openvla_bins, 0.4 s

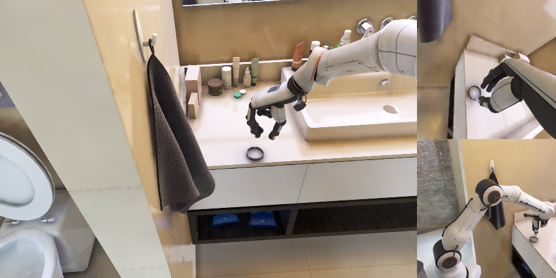R 189 -21 966, 9 74 67, -86 -28 43, 23, tips 22 44 176, 33 88 178, 9 88 178, -14 57 94, -30 56 85. Camera 1572, -4 -73 -68

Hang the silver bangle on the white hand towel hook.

128 134 133 128 128 128 43 128 128 128 128 128 128 128 128 128 128 128 128 128 128 128
